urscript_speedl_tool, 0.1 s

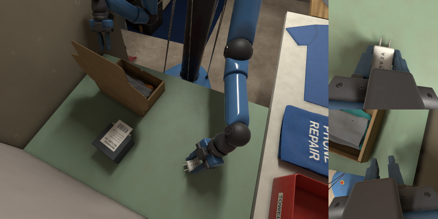R -308 569 658, -4 87 -50, -100 0 8, 22. L 94 662 108, -53 81 -27, -27 14 95, 41. Base. Camera 702, -2 88 47, 100 2 0

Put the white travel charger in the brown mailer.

speedl(in_tool([0.000, 0.000, 0.000, 0.00, 0.00, 0.00]), a=5) # right
rq_move(196) # right
speedl(in_tool([0.031, 0.028, -0.074, 0.00, 0.00, 0.00]), a=5) # left
rq_move(158) # left
set_base([0.000, 0.000, 0.00])
